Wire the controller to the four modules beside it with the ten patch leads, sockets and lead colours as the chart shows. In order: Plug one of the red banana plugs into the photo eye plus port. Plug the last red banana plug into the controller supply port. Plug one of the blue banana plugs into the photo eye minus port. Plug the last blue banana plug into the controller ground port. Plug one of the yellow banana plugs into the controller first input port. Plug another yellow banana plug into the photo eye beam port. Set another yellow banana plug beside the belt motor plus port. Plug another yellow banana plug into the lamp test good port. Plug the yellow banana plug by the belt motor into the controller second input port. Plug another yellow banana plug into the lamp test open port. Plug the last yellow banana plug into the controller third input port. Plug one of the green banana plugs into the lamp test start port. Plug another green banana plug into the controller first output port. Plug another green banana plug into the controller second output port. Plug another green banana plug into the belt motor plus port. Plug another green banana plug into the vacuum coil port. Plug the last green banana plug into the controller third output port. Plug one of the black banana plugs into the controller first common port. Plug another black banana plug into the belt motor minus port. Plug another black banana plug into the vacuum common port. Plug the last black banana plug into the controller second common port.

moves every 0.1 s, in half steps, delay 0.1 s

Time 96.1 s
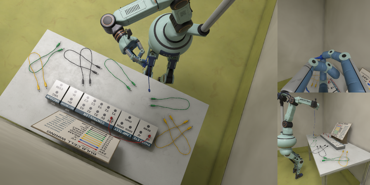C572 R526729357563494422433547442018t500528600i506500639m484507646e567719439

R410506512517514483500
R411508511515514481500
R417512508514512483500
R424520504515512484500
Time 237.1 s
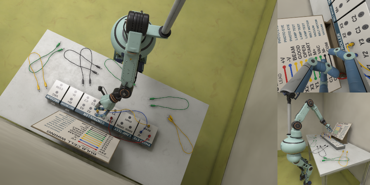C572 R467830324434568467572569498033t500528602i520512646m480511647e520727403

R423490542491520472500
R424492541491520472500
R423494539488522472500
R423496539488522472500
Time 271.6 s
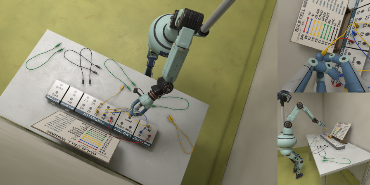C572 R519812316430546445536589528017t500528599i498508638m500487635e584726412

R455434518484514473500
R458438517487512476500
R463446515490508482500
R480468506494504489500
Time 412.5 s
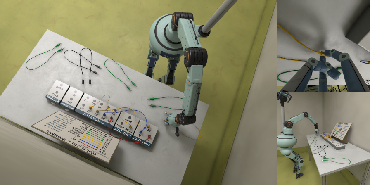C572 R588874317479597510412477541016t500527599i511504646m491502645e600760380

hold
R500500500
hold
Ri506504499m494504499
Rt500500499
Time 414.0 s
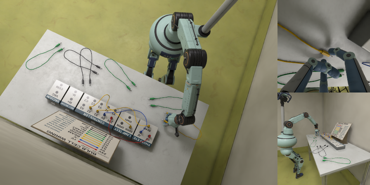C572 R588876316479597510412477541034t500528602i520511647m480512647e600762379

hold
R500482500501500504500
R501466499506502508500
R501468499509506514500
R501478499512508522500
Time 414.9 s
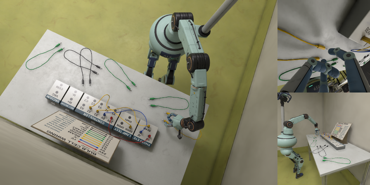C572 R588868316460588524423453543034t500528602i520511647m480512647e606768376

R503512494507504515500
hold
hold
hold
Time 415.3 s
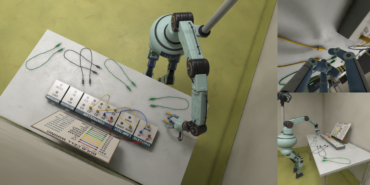C572 R588870315453583529429445543034t500528602i520511647m480512647e609778373

hold
hold
R501522501
R501542501
R501544501
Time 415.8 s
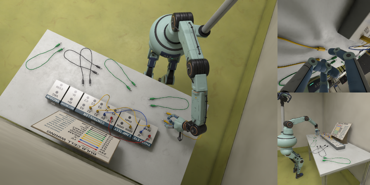C572 R589872315453583529429445543034t500528602i520511647m480512647e609779373

R501532501
R500516500
hold
R500502500
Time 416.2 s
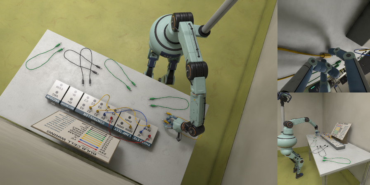C572 R589879315453583529429444543034t500528602i520511647m480512647e609784372

hold
hold
R500500500
Ri501501500m508496500
Ri495497500m513492494
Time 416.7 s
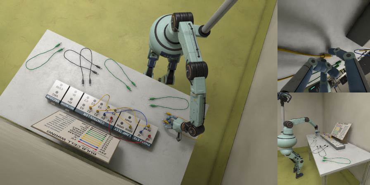C572 R589879315453583529429445543033t500528602i520511647m481511647e609784372

Ri488493495m499500499
Ri487492493m506496500
Ri501500500m513493492
Ri491495497m513492492
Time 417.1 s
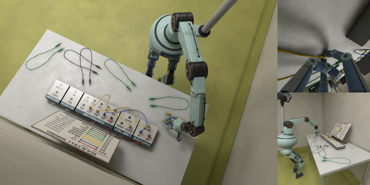C572 R589879315453583529429444543021t500528602i510506643m486508646e609784372

Ri487494492m511493493
Ri484493490m507497497
Rm508500497
Rt500500497i487495492
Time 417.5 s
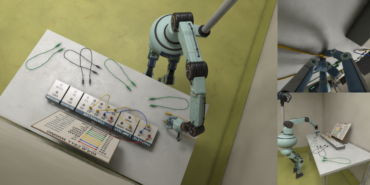C572 R589879315453583529429445543018t500528602i512504643m490503643e609783372

Rt500499497m509501497
hold
hold
R501488501
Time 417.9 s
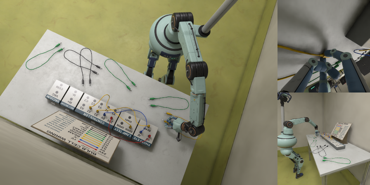C572 R589879315453583529429445543018t500527599i512504643m490503643e609783372

R500472500
R500456500
R500450500
R500448500
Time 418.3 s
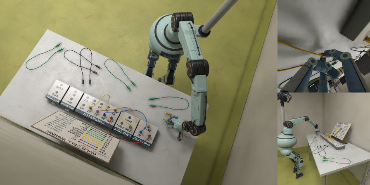C572 R589872315453583529429445543017t500527599i511503642m489503644e609779373

R500454500
R499472499
hold
hold
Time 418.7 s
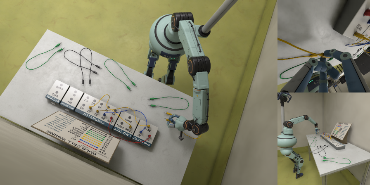C572 R589864315453583529429445543017t500527599i511503642m489503644e609774374

hold
R485480516489506494500
R466460532477512489500
R458448540470516485500
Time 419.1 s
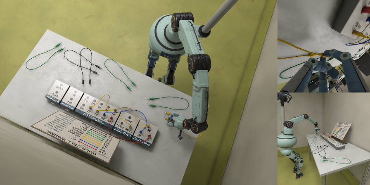C572 R585860318457587524429451550017t500527599i511503642m489503644e605763379

R461452540470516482500
R461456537472516483500
R459460533470516485500
R458460532470516485500
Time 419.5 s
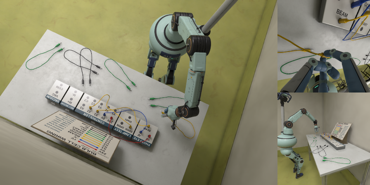C572 R578852325469594509431471566017t500527599i511503642m489503644e599746389

R457460530470518485500
R456464527470518485500
R456468527472516483500
R455470526470516482500
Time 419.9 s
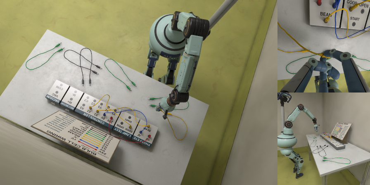C572 R569843331480597490438495578017t500527599i511503642m489503644e593731403

R454474522470516485500
R451476519470516485500
R449478518470516485500
R446482515470516485500
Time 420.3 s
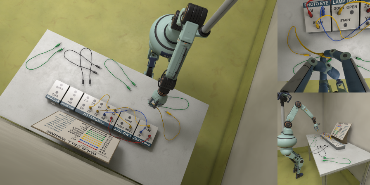C572 R557837335490594467451524583017t500527599i511503642m489503644e587722418

R446488512470516485500
R446492509470516485500
R446496506472516483500
R445500505470516485500
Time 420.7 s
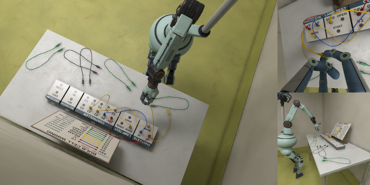C572 R546835337495586450463545581017t500527599i511503642m489503644e583721421

R442504502470518485500
R443508501470518485500
R443516498469516486500
R443524495467516485500
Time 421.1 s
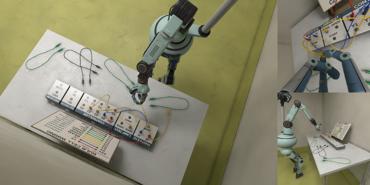C572 R534836337497574432480566573017t500527599i511503642m489503644e576723421

R445530494467518485500
R446536492467518485500
R448542491469518486500
R455546481469516486500
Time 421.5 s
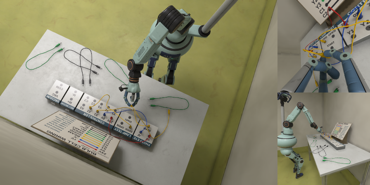C572 R522843335495556417497583556017t500527599i511503642m489504644e563732415

R463548472469516486500
R476540465480510492500
R490530462
R500516475
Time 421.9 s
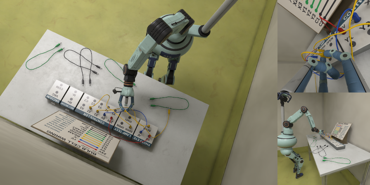C572 R514851328491542410508591541017t500527599i511503642m489504644e551746407

R503506491
hold
hold
hold
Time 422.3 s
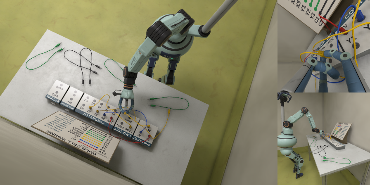C572 R514853326491541409508591541017t500527599i511503642m489504644e551749405

R493502476497500500500
R484506454494500500500
R484510448496500501500
R487510453496500501500
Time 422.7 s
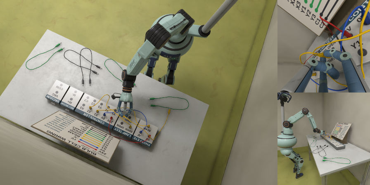C572 R512854320491539408508592539017t500527599i511503642m489504644e550752403

R488510463496502501500
R491514475497502500500
R496514487497500500500
R500514497
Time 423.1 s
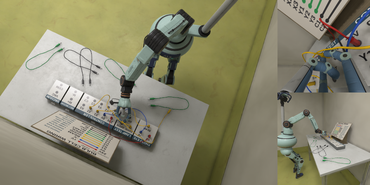C572 R510856312491537408507593536017t500527599i511503642m489504644e549758399

R500514500
R500516500
R500520500
R500522500
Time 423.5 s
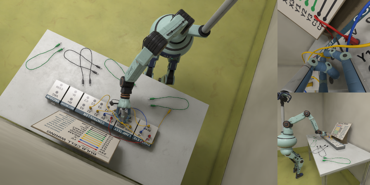C572 R510859312491536407507593536017t500527599i511501642m490503643e548761398

hold
R500508500
hold
hold
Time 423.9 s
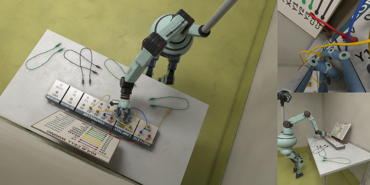C572 R510861312491536407507593536016t500527599i510498641m490502643e547763397

R500508503496500499500
R500510503490502499500
R500514503
R500514500
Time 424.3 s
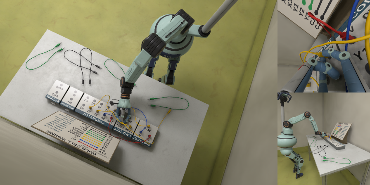C572 R510862313490532406508595531016t500527599i510498641m489502643e546764397

R500510500
Rt500500498
R500508500t500499497
hold
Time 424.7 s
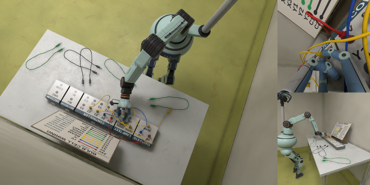C572 R510863313490532406508595531016t500526599i510497640m489501643e546766396

Rt500498498i502503501m499503499
Rt500500499i506504499m494504499
Rt500502502
Rt500503503i506504499m494503499
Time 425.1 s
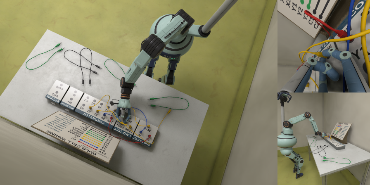C572 R510864313490532406508595531019t500525596i512498639m487504642e546766396

Rt500503504i509506502m493504500
Rt500503506i508505503m496502500
Rt500502508m498501501
Rt500500509i503502502
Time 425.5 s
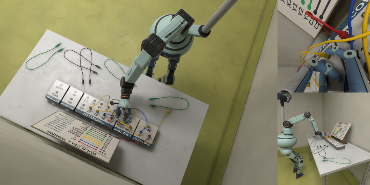C572 R510863313490533406508594532031t500528597i521502640m480507641e546765397

Rt500497504
Rt500494503
Rt500493504
Rt500494503
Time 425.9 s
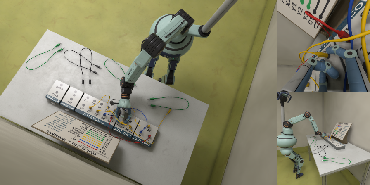C572 R510863313490533406508594533029t500524601i523502642m480507642e546765397

Rt500502498
R500504497t500505497
R500492494506498500500t500506497
R500476492514496500500t500504500
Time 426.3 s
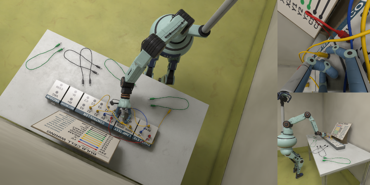C572 R510863313489534406507594533030t500525600i523502642m480507642e546765396

R500464492520496500500t500502502i498503502m501501502
R499460496521498501500t500501503i496504503m502501503
R499472499514498503500i494503502m504501502
R500490500507500501500i496503502m502502502
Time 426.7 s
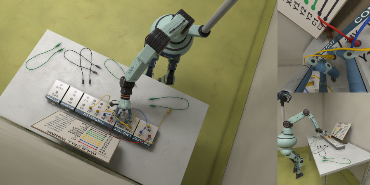C572 R510856312491546412506589545031t500528602i520507644m481508644e550756399

Ri498502502
hold
R500500500i493497501m506497501
hold
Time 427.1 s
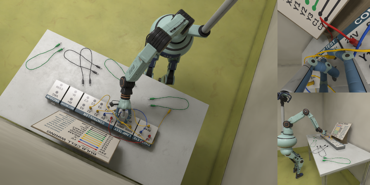C572 R510856312491547412506588547029t500528603i517509646m483510646e551754400

Ri492496499m507496500
Ri491495497m509495498
Rm508496497
Ri491495496m510495496
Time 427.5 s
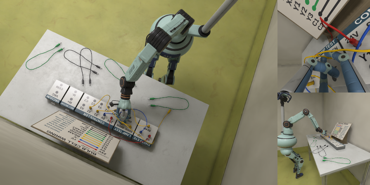C572 R510856312491548412506588547017t500528602i509505646m490505647e551754400

Ri489495495m511495495
Rt500500498i488496495
Rt500499497i487497494
Ri485497492
Ri484498491
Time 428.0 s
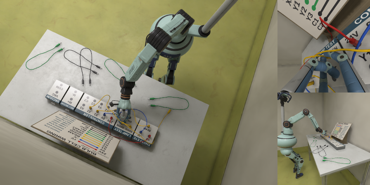C572 R510856312491548413506588547015t500528600i508503646m491504647e551754400

hold
hold
R500508500
R500518500
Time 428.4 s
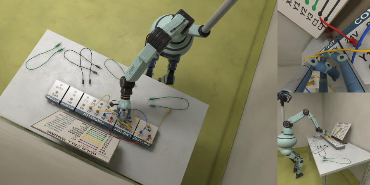C572 R510856312491548413506588547014t500527599i507503646m490504647e551754400

R500524500
R500526500
R501528501t500500499i497506501
R501528501i497511503
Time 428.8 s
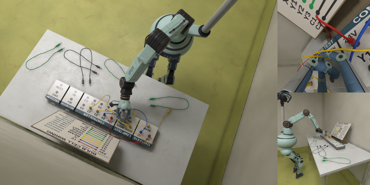C572 R509859312491547412506588546014t500527600i505496642m489496645e550757399

R503524503i499512504
R503518503i498512504
hold
Rt500501501i497511502
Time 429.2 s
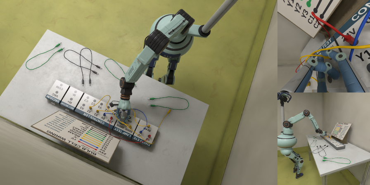C572 R510861312491546412505589546016t500527599i509495644m491494644e549758398

hold
hold
R500494500
R499476499
R499478499t500499499i493506498
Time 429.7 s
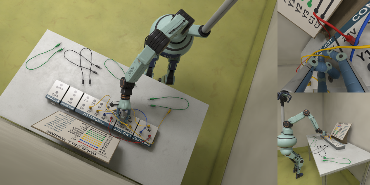C572 R510859312491547412505588547015t500528600i510500646m492499645e550757398

Ri487502494
Ri485500493
Rm509496495
Rt500500501i503507499m494504500
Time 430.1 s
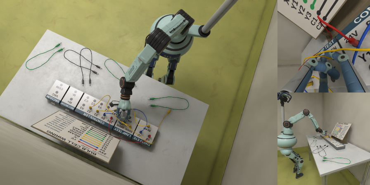C572 R510857311491548412506588547015t500527599i509506647m492503646e551756399

Ri505506500
Rt500501502i505505500m494504500
Ri507503499m494504499
Rt500501502i508501499m493504500
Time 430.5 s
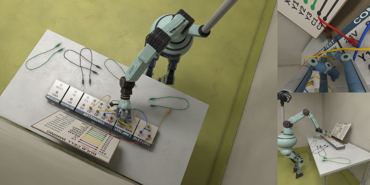C572 R510857312491547412506588547024t500528600i513511647m486507646e551755399

Rt500500501i508501501
R500500500t500499498i504500501
Ri501500501m499501501
hold
Ri499500500m500501500
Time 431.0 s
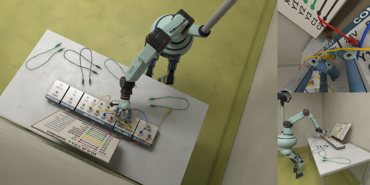C572 R510857312491547412506588547033t500527599i520512647m480511647e551755399

hold
Rt500501501
hold
R500498506t500501502
R503484528501502499500t500500502
R505470552504504499500t500500502
R506466559506498506500
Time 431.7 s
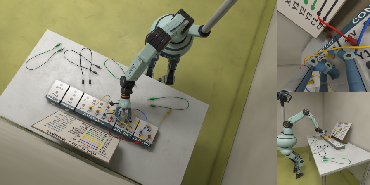C572 R510856314490548413506588547033t500528601i520512647m480511646e551753401

R509472551506488514500
R510482535505480521500
R513490524503474525500
R519496515503472525500
